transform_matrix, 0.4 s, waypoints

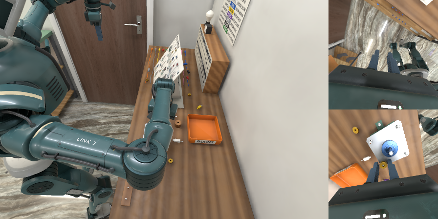R 461 -198 122, 1 1 -100, -71 70 0, 25. L 360 299 324, 1 -1 -100, -27 -96 0, 23. Base. Camera 221 -582 687, 37 58 -72, 87 -48 7
right matrix: -0.700 -0.714 0.007 0.461 -0.714 0.700 0.007 -0.198 -0.010 0.000 -1.000 0.122; gripper: 0.025
left matrix: 0.963 -0.270 0.009 0.360 -0.270 -0.963 -0.007 0.299 0.010 0.004 -1.000 0.324; gripper: 0.023
base: 0.000 0.000 0.000

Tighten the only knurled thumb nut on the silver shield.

right matrix: -0.838 -0.546 0.009 0.461 -0.546 0.838 0.005 -0.198 -0.010 0.000 -1.000 0.122; gripper: 0.008
left matrix: 0.963 -0.270 0.009 0.360 -0.270 -0.963 -0.007 0.299 0.011 0.004 -1.000 0.324
